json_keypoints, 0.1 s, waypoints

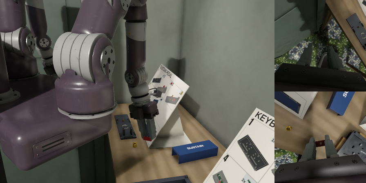R 360 -127 105, 6 -23 -97, 10 -97 24, 27. L 316 362 210, 39 6 -92, 16 -99 0, 42. Base. Camera -217 -582 522, 71 63 -32, 67 -74 1
{"right": {"points": [352.7, -98.9, 221.2, 357.8, -103.8, 99.2, 362.5, -149.3, 110.3]}, "left": {"points": [268.4, 354.9, 320.5, 320.4, 331.9, 210.4, 310.7, 392.9, 210.3]}, "base": [0.0, 0.0, 0.000]}

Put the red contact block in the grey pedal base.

{"right": {"points": [363.9, -13.3, 207.6, 386.4, -42.0, 92.9, 386.1, -60.9, 99.3]}, "left": {"points": [266.7, 355.9, 319.5, 320.2, 332.0, 210.3, 310.8, 393.0, 209.8]}, "base": [0.0, 0.2, 0.001]}
